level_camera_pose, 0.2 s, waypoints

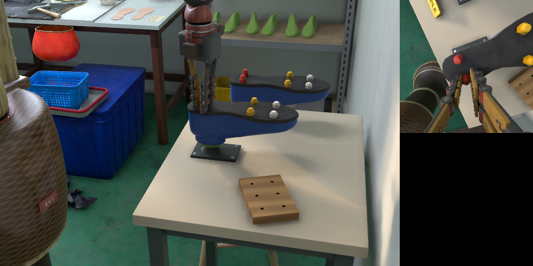R -11 542 1157, 0 100 0, 85 0 -53, 16. Camera 697, -1 48 88, 100 3 0
R497636539500600500585500447016

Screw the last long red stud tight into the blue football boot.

R498635539500600500551500414000
